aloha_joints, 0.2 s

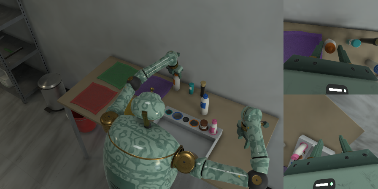R joints 146 83 -95 115 -139 157 -170, 419 -421 180, 0 0 -100, -67 -74 0, 52. L joints 113 16 -69 51 105 -112 61, 760 166 135, 34 -2 -94, -13 -99 -2, 47. Torso joints 140. Base. Camera -519 -545 1379, 56 45 -70, 57 -82 -8
[1.965, 0.276, -1.200, 0.893, 1.829, -1.951, 1.067, 0.42, 2.540, 1.443, -1.652, 1.998, -2.435, 2.736, -2.964, 0.47, 0.140, 0.000, 0.000, 0.000]

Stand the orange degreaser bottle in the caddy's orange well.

[1.971, 0.280, -1.198, 0.899, 1.839, -1.962, 1.074, 0.42, 2.540, 1.442, -1.652, 1.999, -2.434, 2.735, -2.964, 0.47, 0.140, 0.000, 0.000, 0.000]
